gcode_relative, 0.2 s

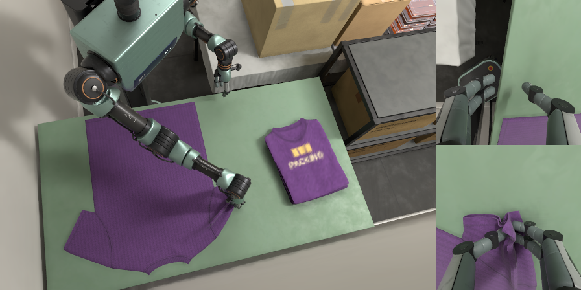R 608 -152 15, 1 0 -100, 99 -13 1, 5, tips 0 -10 140, 12 13 143, -12 13 143. L 283 232 47, 13 -16 -98, 82 -55 20, 45, tips 0 32 145, 12 -30 147, -12 -30 147. Base. Camera 611 -436 1364, -13 31 -94, 81 58 8

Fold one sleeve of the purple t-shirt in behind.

T1 G91 G1 X-1.1 Y0.3 Z0.0 A0.0 B0.0 C0.0 S15.7
T1 M100 (thumb) 0.0 -6.5 2.5
T1 M100 (index) 0.0 5.9 1.9
T1 M100 (middle) 0.0 5.8 1.9
T2 G91 G1 X0.0 Y0.0 Z0.0 A0.0 B0.0 C0.0 S45.1
